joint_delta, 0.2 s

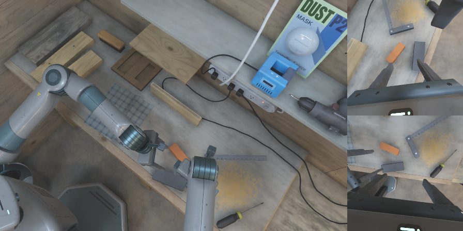R joints -16 135 27 105 133 -83 29, 495 -388 231, 0 0 -100, 0 -100 0, 128. L joints 111 -1 -92 96 -85 66 -140, 528 -232 117, 21 -37 -91, -86 -51 0, 85. Torso joints 619. Base. Camera 318 -373 1193, 34 19 -92, 61 -79 6

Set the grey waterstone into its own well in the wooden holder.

L462462509502456443443500 B500500500
